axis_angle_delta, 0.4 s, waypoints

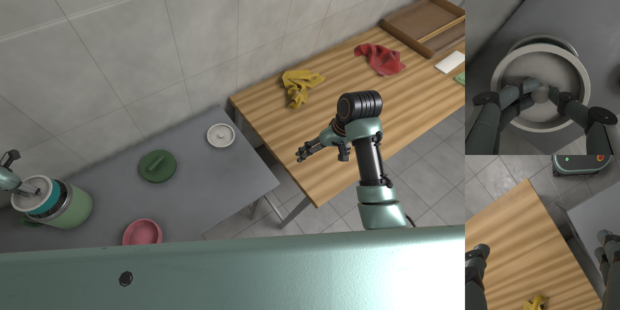R 437 -310 1014, 0 0 -100, 0 100 0, 126, tips 0 -75 146, 12 74 147, -12 74 147. L 381 610 973, 0 0 -100, -29 -96 0, 12, tips 0 15 145, 12 -12 146, -12 -16 146. Base. Camera 117 -2 1658, 46 -3 -89, -6 -100 0

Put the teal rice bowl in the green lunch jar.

right rotation: 0.57 -0.82 -0.01 0.1
left position: 0.0 -0.2 -5.2; gripper: 0.0; thumb: 0.0 -2.9 -1.6; index: 0.0 2.4 -1.2; middle: 0.0 2.7 -1.3
base: 0.0 0.0 0.0
